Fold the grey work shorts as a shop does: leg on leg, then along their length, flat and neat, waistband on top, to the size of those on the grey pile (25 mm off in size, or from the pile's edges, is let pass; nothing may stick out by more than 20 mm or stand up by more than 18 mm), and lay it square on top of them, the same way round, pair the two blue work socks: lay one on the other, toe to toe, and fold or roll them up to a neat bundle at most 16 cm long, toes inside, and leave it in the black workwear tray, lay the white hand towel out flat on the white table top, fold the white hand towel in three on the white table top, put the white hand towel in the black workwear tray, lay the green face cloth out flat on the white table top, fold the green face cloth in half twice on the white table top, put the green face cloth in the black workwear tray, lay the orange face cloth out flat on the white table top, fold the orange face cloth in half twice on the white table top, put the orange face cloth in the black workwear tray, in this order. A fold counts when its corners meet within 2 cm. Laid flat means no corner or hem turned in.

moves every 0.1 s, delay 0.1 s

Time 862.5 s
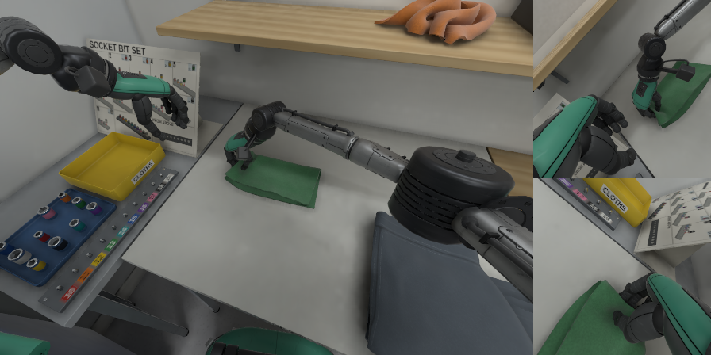C549 R478617367510599506410506544001t519545621i524560625m505560625r487555622l472557609e550555293 L445569349505600506436508424033t515477625i521429625m504429625r488428622l473426609e373532264 E508542

R502504499t501526486r500499500l500499500
Ri497479491m500489495
Rt502527485i497478491r500498500l500499500
Rm500488495
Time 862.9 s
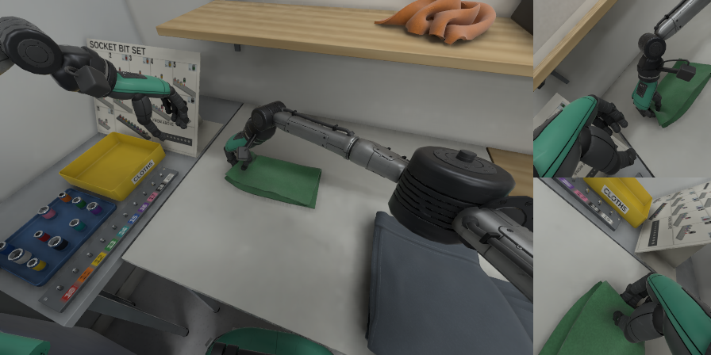C549 R478617366510599505410507543001t517545621i521560625m505560625r487555622l472556609e551555294 L445569349505600506436508424033t515477625i521429625m504429625r488428622l473426609e373532264 E508542

Rl500499500
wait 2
Rt504527485
R501499500500500501500i504477491
R503498500
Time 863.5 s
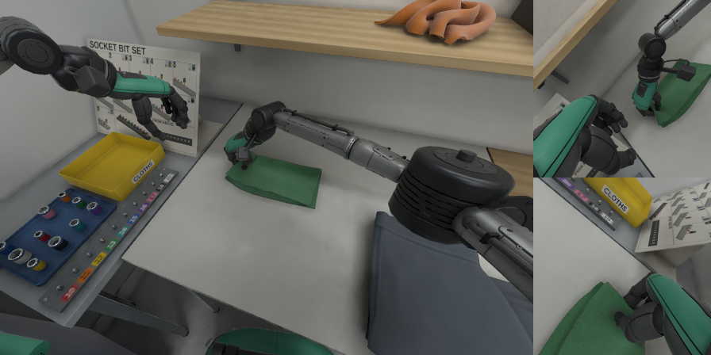C549 R478617366510599505410507543000t516545621i516560625m504559625r487553622l472555609e551555294 L445569349505600506436508424033t515477625i521429625m504429625r488428622l473426609e373532264 E508542

R504497500501499502500t504528485l500499500
R504494499501499503500r500499500
R504491498501500503500t504528484m501489495
R506489497501499503500i503476490
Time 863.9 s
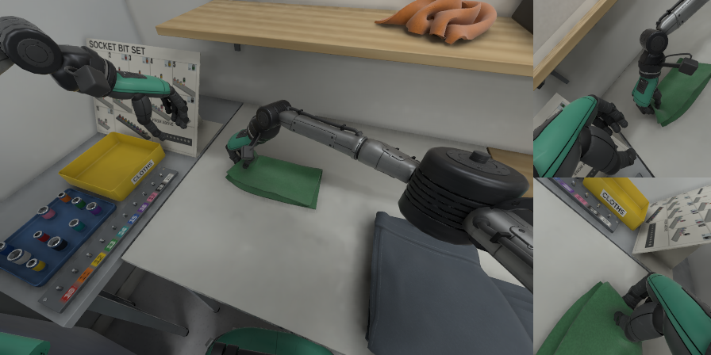C549 R479615366507600507410503543000t516545621i517561626m504559625r487553622l472555609e554555293 L445569349505600506436508424033t515477625i521429625m504429625r488428622l473426609e373532264 E508542

R507488497502498504500
R507488497502499505500t503528484m500488495
R506491498501499503500l500499500
Rr500499500
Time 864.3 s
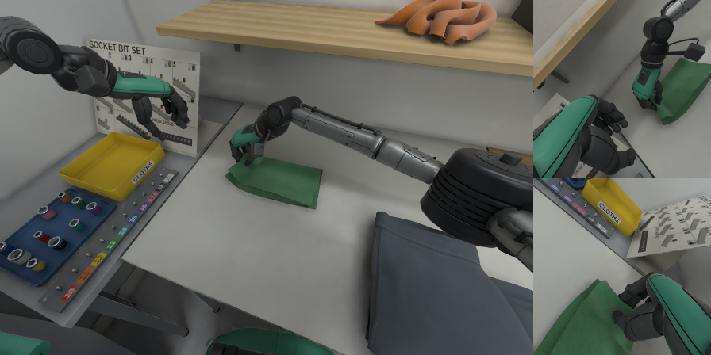C549 R482610365501600510409497541000t520545621i524560626m504557625r487553622l472554609e562555292 L445569349505600506436508424033t515477625i521429625m504429625r488428622l473426609e373532264 E508542

hold
hold
hold
hold
R506494498501500502500
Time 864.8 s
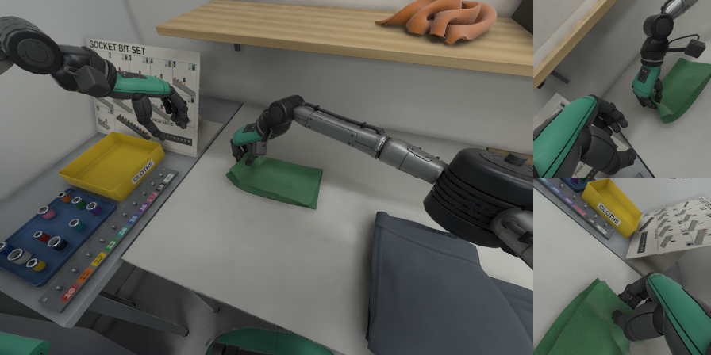C549 R482610365501600509409497540000t520545621i524560626m504556625r487552622l472554609e563555292 L445569349505600506436508424033t515477625i521429625m504429625r488428622l473426609e373532264 E508542

R511488496502499504500
R513486495502499505500
R513487495501499505500
R513487495501499505500m501490495
